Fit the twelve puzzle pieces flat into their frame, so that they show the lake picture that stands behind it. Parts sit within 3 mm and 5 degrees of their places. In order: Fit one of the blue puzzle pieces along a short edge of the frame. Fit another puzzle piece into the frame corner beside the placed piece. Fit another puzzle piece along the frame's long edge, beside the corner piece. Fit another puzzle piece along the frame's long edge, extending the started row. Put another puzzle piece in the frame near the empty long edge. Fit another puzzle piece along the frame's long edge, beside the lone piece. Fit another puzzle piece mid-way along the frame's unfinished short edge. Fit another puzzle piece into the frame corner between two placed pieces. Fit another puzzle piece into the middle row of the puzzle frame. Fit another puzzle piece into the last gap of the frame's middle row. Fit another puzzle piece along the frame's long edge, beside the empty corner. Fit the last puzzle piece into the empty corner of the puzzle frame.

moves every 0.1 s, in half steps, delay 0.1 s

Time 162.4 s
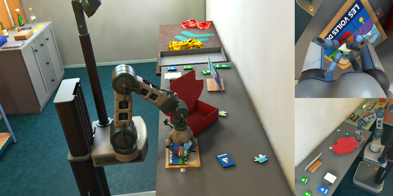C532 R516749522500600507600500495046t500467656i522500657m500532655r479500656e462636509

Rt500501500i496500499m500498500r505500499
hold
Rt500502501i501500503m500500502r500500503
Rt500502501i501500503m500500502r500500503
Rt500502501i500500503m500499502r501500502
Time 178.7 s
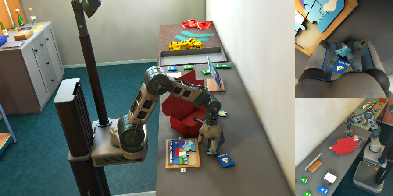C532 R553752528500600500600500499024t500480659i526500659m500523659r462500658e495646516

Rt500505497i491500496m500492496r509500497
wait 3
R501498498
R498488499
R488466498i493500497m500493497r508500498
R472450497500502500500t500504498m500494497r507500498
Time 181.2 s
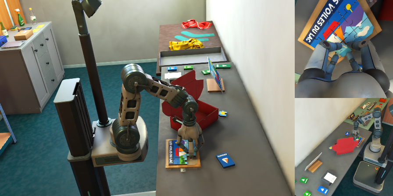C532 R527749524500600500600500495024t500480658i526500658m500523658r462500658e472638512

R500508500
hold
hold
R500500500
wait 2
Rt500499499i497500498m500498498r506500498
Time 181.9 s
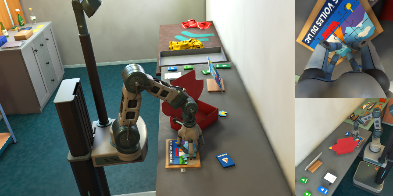C532 R527750524500600500600500495024t500480658i526500658m500523658r462500658e473638512

Rt500489500i506500499m500509499r502500499
Rt500486500i513500500m500516500r499500500
Rt500483500i513500500m500516500r498500500
hold
Ri504500500m500505500
hold
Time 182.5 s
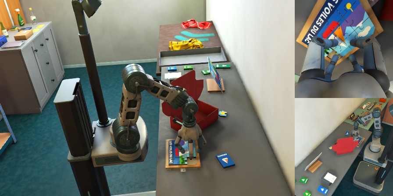C532 R527750524500600500600500495056t500462657i538500658m500538657r461500658e473638512

hold
R500498500
R500496500
R500490500
R503482504
R520472522500502500500
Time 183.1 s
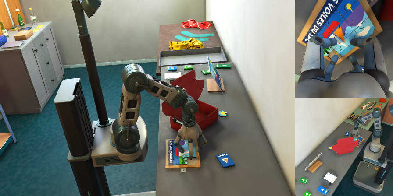C532 R527749524500600500600500495060t500461657i539500658m500539657r461500658e472638512

R540464545500504500500
R560462572499506502500
R576462589499508502500
R584462598500510500500e570520543
R585464601500510500500
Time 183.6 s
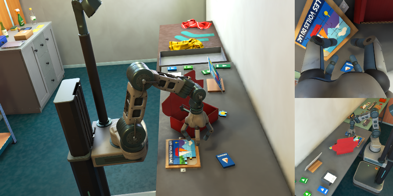C532 R539740538500600500600500491060t500461657i539500658m500539657r461500658e480639517

R583466601500508500500
R585470605501508498500
R584474607501510498500
R579480609501510498500
R576490614501512498500
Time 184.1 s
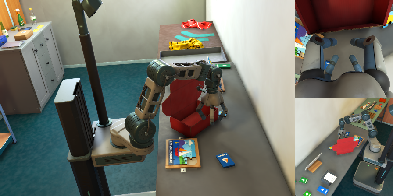C532 R562731566499600500598501482060t500461657i539500658m500539657r461500658e501645533

R572500617501512498500
R564518615501510498500
R555538607499508497500e560556585
R536558586499506497500
R518568561501504498500
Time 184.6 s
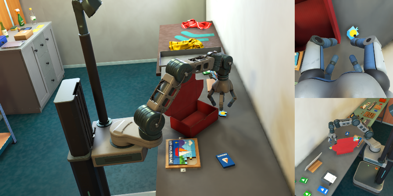C532 R581735598499600499596501471060t500461657i539500658m500539657r461500658e524660560

R508564533
R503550515
R502528505
R499512502
hold
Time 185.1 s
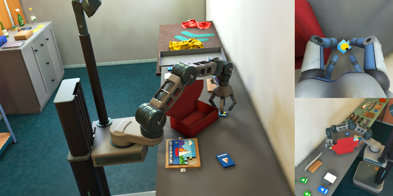C532 R583747605499600500595500470060t500461657i539500658m500539657r461500658e527665564

hold
hold
hold
R501512498500502500500t500505500i495500500m500495500r505500500
R504524497500504500500
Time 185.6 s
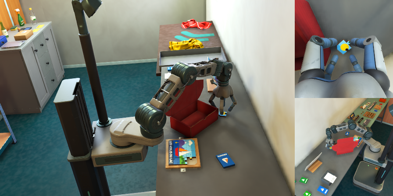C532 R583749605500600500595500470059t500461657i539500658m500539657r461500658e527665564

R504526497i495500500m500495500r505500500
R501520498t500501500i499500500m500499500r501500500
R498510499t500505498i491500497m500491497r509500497
Rt500503500i497500500m500497500r503500500
Rt500504499i492500498m500492498r508500498
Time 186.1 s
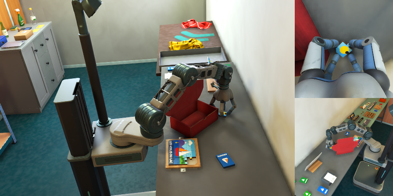C532 R583753605500600500595500468045t500467656i532500657m500532656r468500657e528666564

Rt500503499i494500498m500494498r506500498
Rt500502500i496500499m500496499r504500499
Rt500502500i497500500m500498500r503500500
Ri497500499m500499500r503500499
Ri497500499r503500499
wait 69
R500492500
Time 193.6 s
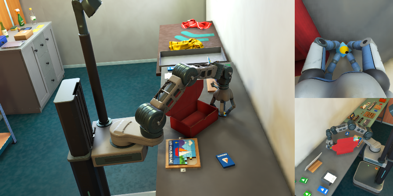C532 R583753605500600500595500468035t500471656i527500656m500525655r473500656e528666564

R501482498
R506462489500496500500
R510446476500488500500
R518438448500474500500
R516440421500458500500
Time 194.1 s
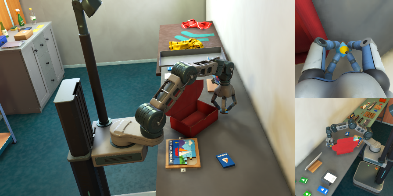C532 R585744601500600500597500475035t500471656i527500656m500525655r473500656e527663562

R498452400500450500500e476474429
R472470393500446500500
R446490395500444500500
R432502401499446502500
R425508405499448502500
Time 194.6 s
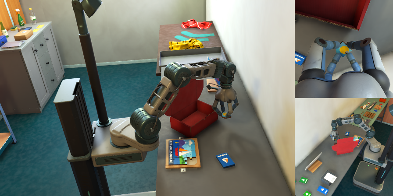C532 R578736575501600501597499522035t500471656i527500656m500525655r473500656e518655544

R423510406499448502500
R422508408499446502500
R422504408499446502500
R423500406499446502500
R423500406499446502500
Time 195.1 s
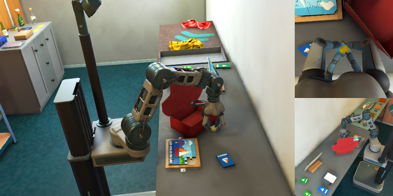C532 R557737549500600500575500566035t500471656i527500656m500525655r473500656e498645526

R424506408499446502500
R425514409500446500500
R425518409500446500500
R424520411499446502500
R433522420497452501500
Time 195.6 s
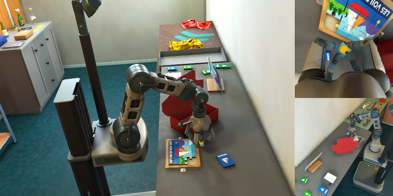C532 R535741522500600501529499596035t500471656i527500656m500525655r473500656e473639511

R443524432497458501500
R461526453499470502500
R478526473499484502500
R491520486500492500500
R496510495
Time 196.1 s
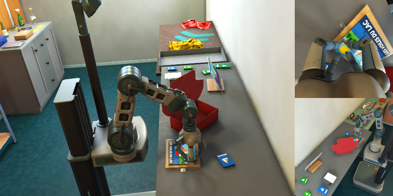C532 R525748511500600500505500600035t500471656i527500656m500525655r473500656e468638508

hold
R500500500
hold
hold
hold
R500500500
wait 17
R500500500500496500500
R499500502500494500500
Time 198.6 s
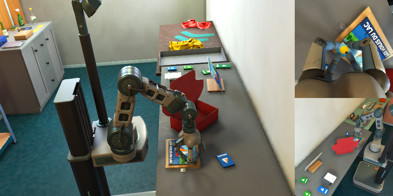C532 R525748511500600500505500600035t500471656i527500656m500525655r473500656e468638508

R499500502500494500500
R501502503
R500506500
R500508500
R501508498500504500500
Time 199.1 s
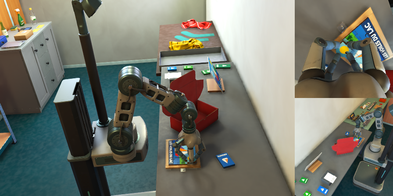C532 R525749511500600500501500600035t500471656i527500656m500525655r473500656e468638508

R503508499500506500500
R502506501
R500502500
hold
hold
hold
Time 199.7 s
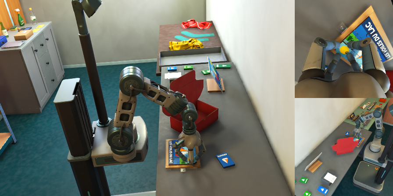C532 R525750511500600500504500600035t500471656i527500656m500525655r473500656e470639508

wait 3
Ri498500499r502500499
Rt500499500i501500500m500503501r499500500
Rt500497501i504500501m500506502r496500501
R500498500t500496501i505500501m500507502r495500501
R500492500
R499482502i503500501r497500501
R487468507
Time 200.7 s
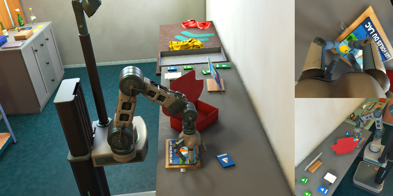C532 R525749511500600500504500600045t500468657i531500657m500532657r468500657e468638508

R466448518
R443432527
R429428533500502500500
R431438534
R445452528
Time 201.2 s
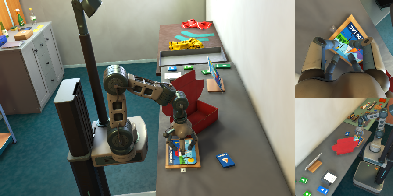C532 R515735516501600500504500600046t500468657i533500657m500532657r467500657e451635507

R464468517
R482484509
hold
hold
hold
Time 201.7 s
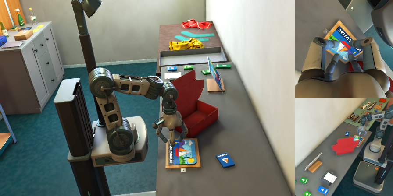C532 R506728520501600500505500600046t500468657i533500657m500532657r467500657e440636505

hold
hold
hold
hold
hold
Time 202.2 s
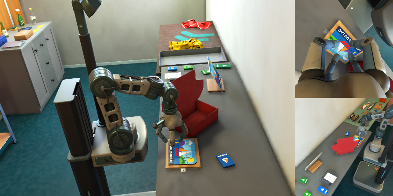C532 R506728520500600500505500600046t500468657i533500657m500532657r467500657e440636505

hold
hold
hold
hold
hold
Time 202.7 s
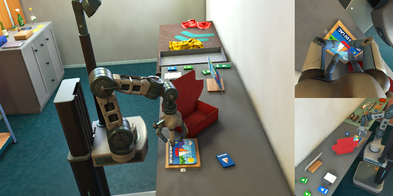C532 R506728520500600500505500600046t500468657i533500657m500532657r467500657e440636505

done
